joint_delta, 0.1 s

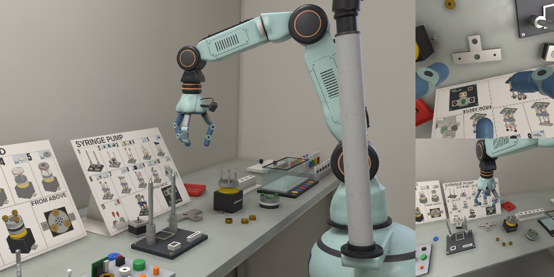R joints -12 8 95 -2 69 -35, 444 86 1153, 1 -1 -100, 68 73 0, 62, tips 0 -48 146, 31 18 138, -29 17 136. Torso joints 290. Base. Camera -259 1156 1340, 51 -85 -13, -86 -52 1

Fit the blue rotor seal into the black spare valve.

R434512477497514583489t500512490i497498496m503498497 B500500500
